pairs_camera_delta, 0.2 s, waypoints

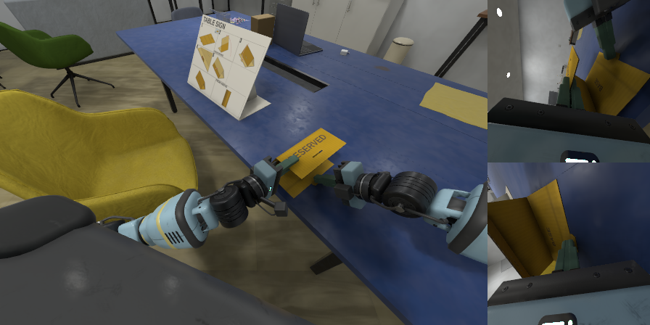R 227 49 539, -49 -7 87, 39 87 29, 0. L 131 -4 478, 79 -48 39, 0 63 78, 1. Base. Camera 464, 0 -63 -77

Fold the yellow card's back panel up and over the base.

R: position x=+1 y=+2 z=+3 rotation rx=-0.4 ry=+0.2 rz=-0.2 grip=+1 | L: position x=+1 y=+1 z=+3 rotation rx=+2.5 ry=-1.9 rz=+0.9 grip=-1 | base forward=+0 left=+0 turn_left=+0.0
